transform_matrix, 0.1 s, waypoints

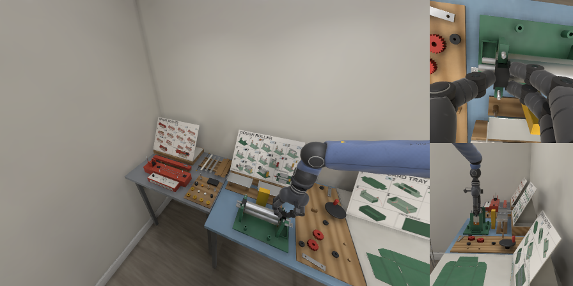R 621 -111 165, 0 2 -100, -6 100 2, 15, tips 0 -19 176, 15 19 177, -15 18 178. Base. Camera 138 31 828, 75 35 -56, 42 -91 -1
matrix: -0.998 -0.062 0.001 0.621 -0.062 0.998 0.023 -0.111 -0.003 0.023 -1.000 0.165; gripper: 0.015; thumb: 0.000 -0.019 0.176; index: 0.015 0.019 0.177; middle: -0.015 0.018 0.178
base: 0.000 0.000 0.000

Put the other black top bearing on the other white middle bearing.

matrix: -0.998 -0.063 0.001 0.621 -0.063 0.998 0.024 -0.112 -0.003 0.024 -1.000 0.163; gripper: 0.001; thumb: 0.000 -0.002 0.169; index: 0.015 0.006 0.171; middle: -0.015 0.002 0.172
